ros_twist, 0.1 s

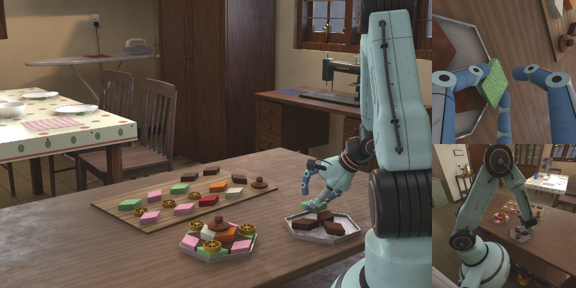R -374 -340 53, -6 -65 -75, -91 -28 32, 38, tips 0 -29 147, 18 11 144, -26 16 146. Base. Camera 846 243 551, -78 -57 -25, -59 81 -1

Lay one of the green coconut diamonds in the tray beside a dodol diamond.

twist: {linear: {x: 0.014, y: 0.008, z: -0.024}, angular: {x: 0.00, y: 0.00, z: 0.00}}
gripper: {position: 0.023}
thumb: {thumb_x: 0.000, thumb_y: 0.000, thumb_z: 0.000}
index: {index_x: 0.000, index_y: 0.000, index_z: 0.000}
middle: {middle_x: 0.000, middle_y: 0.000, middle_z: 0.000}
cmd_vel: {linear: {x: 0.000, y: 0.000}, angular: {z: 0.00}}
